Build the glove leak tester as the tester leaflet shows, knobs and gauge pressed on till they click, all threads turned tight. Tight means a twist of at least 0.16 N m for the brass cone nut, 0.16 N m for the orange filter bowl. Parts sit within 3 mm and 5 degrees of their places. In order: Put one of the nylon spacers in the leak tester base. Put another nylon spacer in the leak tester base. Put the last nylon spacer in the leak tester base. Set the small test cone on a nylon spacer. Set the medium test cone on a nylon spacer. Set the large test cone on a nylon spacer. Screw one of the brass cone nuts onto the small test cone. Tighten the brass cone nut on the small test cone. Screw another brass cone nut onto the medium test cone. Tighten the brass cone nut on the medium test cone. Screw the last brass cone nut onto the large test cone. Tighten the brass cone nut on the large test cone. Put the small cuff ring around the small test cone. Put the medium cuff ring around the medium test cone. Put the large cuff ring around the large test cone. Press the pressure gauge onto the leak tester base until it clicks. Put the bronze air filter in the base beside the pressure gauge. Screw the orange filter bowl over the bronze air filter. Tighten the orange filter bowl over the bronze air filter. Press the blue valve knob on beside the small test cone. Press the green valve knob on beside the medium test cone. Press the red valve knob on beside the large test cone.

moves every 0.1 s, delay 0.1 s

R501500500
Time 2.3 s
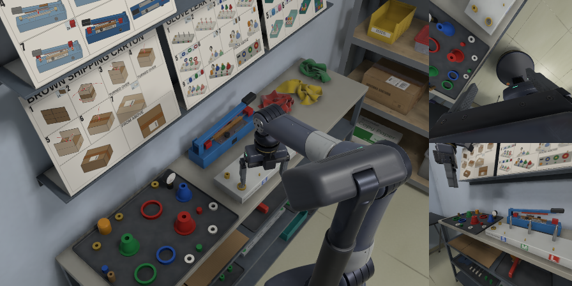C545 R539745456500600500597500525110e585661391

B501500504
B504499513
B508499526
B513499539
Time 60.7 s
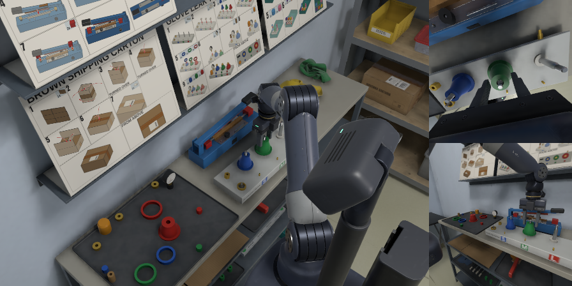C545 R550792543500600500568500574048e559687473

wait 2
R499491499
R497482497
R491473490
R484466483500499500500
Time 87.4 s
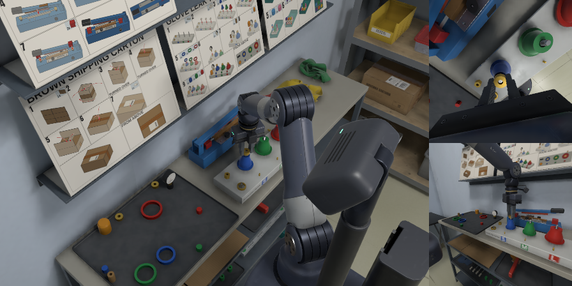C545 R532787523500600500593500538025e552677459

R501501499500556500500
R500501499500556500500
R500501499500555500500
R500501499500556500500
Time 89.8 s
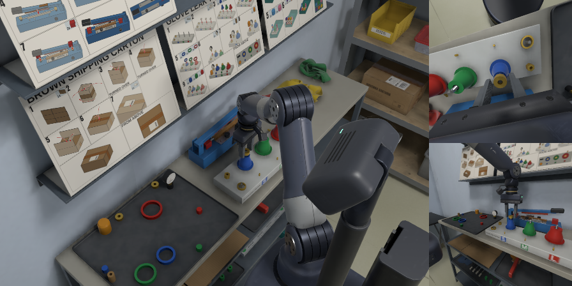C545 R531787523500600500445500417039e552677459

R500500499500445500500
R500500499499445501500
R501499499499445501500
R501499500500445500500
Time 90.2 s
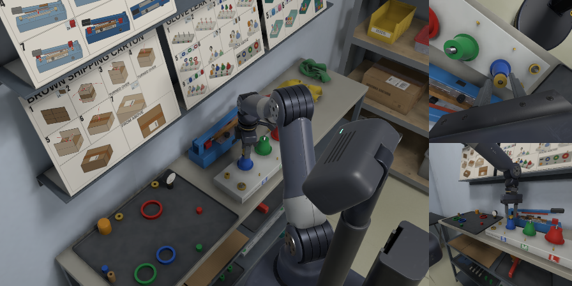C545 R531787523500600500525500403039e552677459

R500499500501446500500
R500500499500446500500
R501500499500445500500
R500499499500445500500
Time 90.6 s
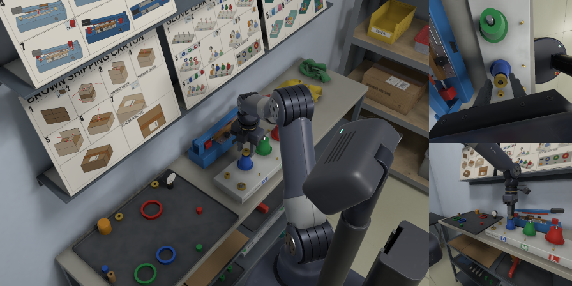C545 R531787523500600500583500444039e552677459

R500499500500445500500
R500500500499444500500
R501500499499445500500
R501499499500444501500
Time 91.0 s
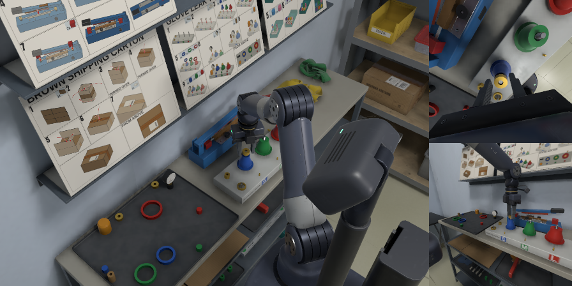C545 R531787523500600500594500533039e552677459

R501499499500445501500
R500500500500445500500
R500500500500445500500
R500499499500445500500
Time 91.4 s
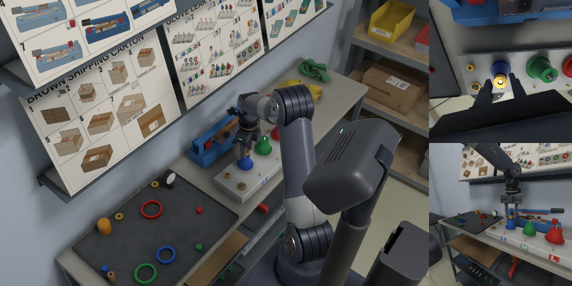C545 R532787523500600500548500588039e552677459

R501499499500445500500
R501500499500444500500
R501500500500444501500
R500499500500444501500
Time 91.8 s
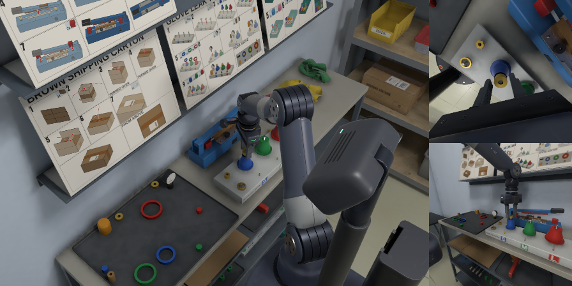C545 R532787523500600500458500591039e552677459

R500499499500447500500
R500500499501455500500
R500500499500465500500
R501499499500481500500
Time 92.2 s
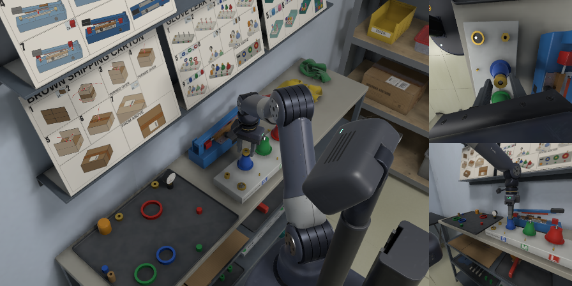C545 R531787523500600500408500539039e552677459

R501499500500494500500
hold
R500500500500500500477
hold
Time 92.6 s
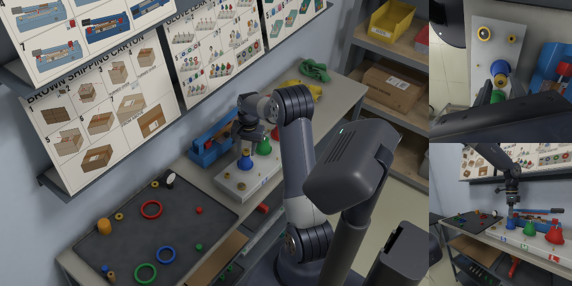C545 R532787523500600500404500528039e552677459

hold
hold
hold
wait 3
R501499499500514500500
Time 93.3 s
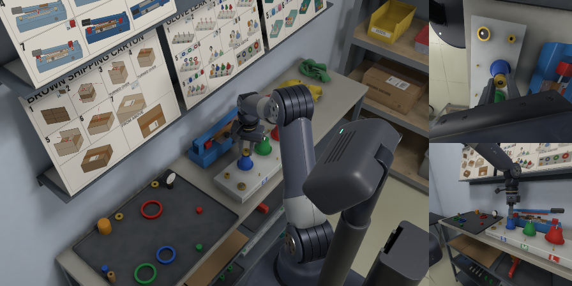C545 R532787523500600500404500528025e552677459

R501499499500529500500
R500499499500541500500
R500499499500551500500
R500499499500555500500
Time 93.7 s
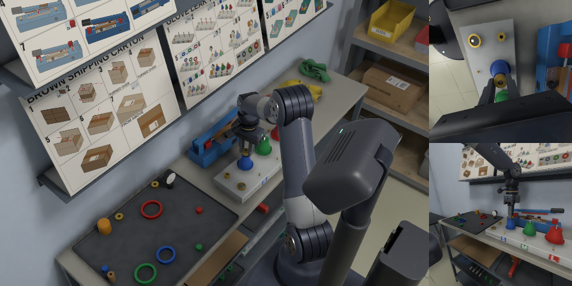C545 R532787523500600500416500554025e552677459

R500499499500555500500
R500499499500556500500
R500499499500555500500
R500499499500556499500
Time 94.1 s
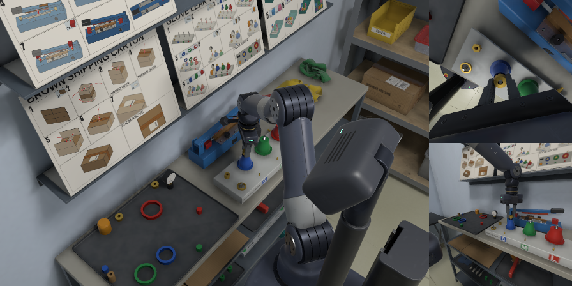C545 R532787523500600500492500600025e552677459

R500499499500555499500
R500499499500555500500
R500499499500556500500
R501499499500555499500
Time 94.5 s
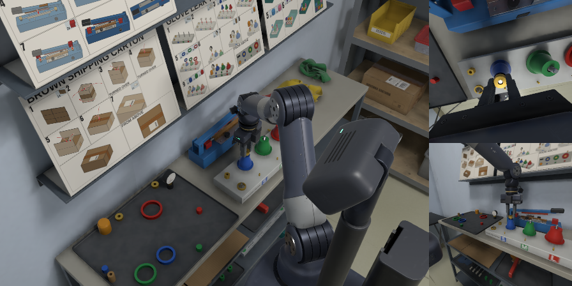C545 R532787523500600500561500579025e552677459

R501499499500555499500
R501499499500556499500
R501499499500556499500
R501499499500554499500
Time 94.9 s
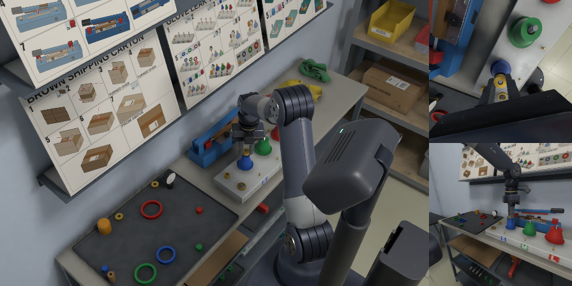C545 R532787523500600500600500507025e552677459

R501499499500555499500
R501499499500555499500
R501499499499556500500
R501499499499556500500
